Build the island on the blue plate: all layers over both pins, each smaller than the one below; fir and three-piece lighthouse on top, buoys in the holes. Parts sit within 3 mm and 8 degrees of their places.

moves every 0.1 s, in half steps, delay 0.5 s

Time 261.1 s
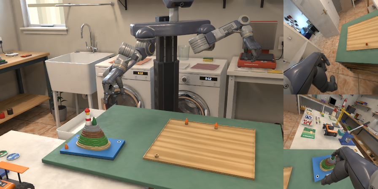C520 R461611540513597479419498441066t515492624i515602624m507544574r490540566l479539560e451606627 L644594628500600500474500597022t517479607i517428608m507456574r490460566l478461559e573567636

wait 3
R512478505501496501500t500506502i500494502
R529460509501494501500t500516502i500484501
R557474516503488503500t500517499i500484498e508484485
R582502523504482504500t500512497i500489495e513500488
R600526526505478503500t500508491i500489484e525518489
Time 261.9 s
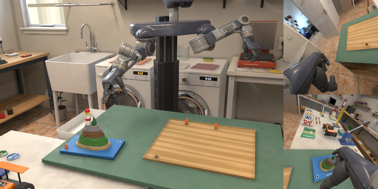C520 R461611540513597479419498442072t515488623i515605624m507544574r490540566l479539560e451606627 L644594628500600500474500597022t517479607i517428608m507456574r490460566l478461559e573567636

R609538526505476503500t501511484i501489485e530526489
R613542528504476504500i501490489e532526488
R613544531504476504500t501511490i501490496e536524487
R613544531505476503500t500505498i500500499e541522485
R612542529505474503500t500504499i500497499m500500498r500500499l500500499e544518483
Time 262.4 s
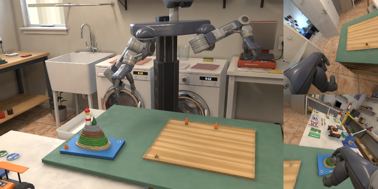C520 R476608544513598483426498433045t515506622i515587621m507544574r490540566l479539560e452604624 L644594628500600500474500597022t517479607i517428608m507456574r490460566l478461559e573567636

R613544528504474504500t500503500i500497500m499500500r499500500l500500501e544514483
R613544528504476504500l500500501
R612542529502476506500t501503499m500500501r500500501l500500501
R612544529502476506500t501502500
R612544529502476506500t500501499i500497499m500500499r500500499l500500499e558504481
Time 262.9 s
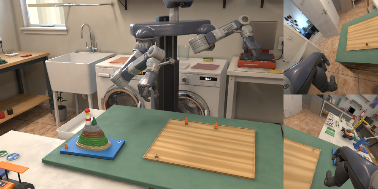C520 R509622552512599491446499416024t516520607i516574607m507544574r490540566l479539559e464612620 L644594628500600500474500597022t517479607i517428608m507456574r490460566l478461559e573567636

R612544529504474504500t500501500i500499500m500500501r500500499e559500482
R612542529502474506500i500498499m500499500e565502485
R613544531501476504500i500501500m500500501r500500501e570500489
R613544531501476504500e571498490
R610544528501476504500e574496493
